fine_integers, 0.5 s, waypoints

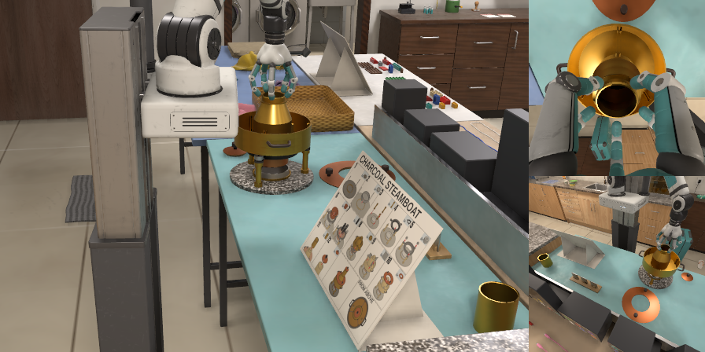R 287 529 287, 0 0 -100, -73 -69 0, 75, tips 0 -45 147, 43 -14 147, 27 37 147, -27 37 147, -43 -14 146. Base. Camera 136 -1436 847, 6 92 -39, 100 -6 2
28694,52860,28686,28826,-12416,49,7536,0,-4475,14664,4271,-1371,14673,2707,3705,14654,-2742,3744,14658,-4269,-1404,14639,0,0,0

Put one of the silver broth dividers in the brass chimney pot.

34671,45363,30424,26833,-16578,-157,3410,0,-2259,14669,2130,-699,14684,1397,1878,14668,-1427,1912,14668,-2251,-686,14652,-6,20,-1
